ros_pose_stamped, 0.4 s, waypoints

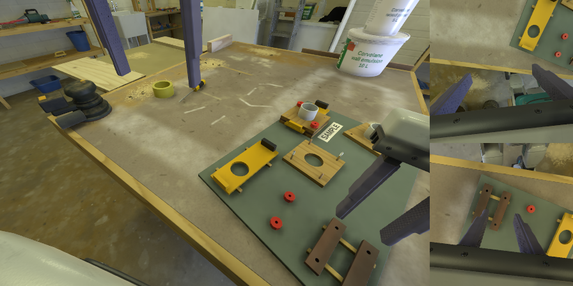R 328 -160 1025, -19 12 -97, 29 95 6, 53. L 384 215 1190, 0 0 -100, 0 -100 0, 128. Base. Camera 148 27 1300, 68 24 -69, 33 -94 0
right_pose: {position: {x: 0.3284, y: -0.1604, z: 1.0254}, orientation: {x: -0.144, y: -0.983, z: -0.044, w: 0.105}}
right_gripper: {position: 0.0525}
left_pose: {position: {x: 0.3845, y: 0.2148, z: 1.1897}, orientation: {x: 1.000, y: 0.000, z: 0.000, w: 0.001}}
left_gripper: {position: 0.1280}
base: {forward: 0.0000, left: 0.0000, turn_left: 0.000}

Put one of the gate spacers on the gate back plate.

right_pose: {position: {x: 0.3035, y: -0.2103, z: 0.9632}, orientation: {x: -0.254, y: -0.944, z: -0.055, w: 0.201}}
right_gripper: {position: 0.0452}
left_pose: {position: {x: 0.3845, y: 0.2148, z: 1.1897}, orientation: {x: 1.000, y: 0.000, z: 0.000, w: 0.000}}
base: {forward: -0.0001, left: 0.0000, turn_left: 0.000}
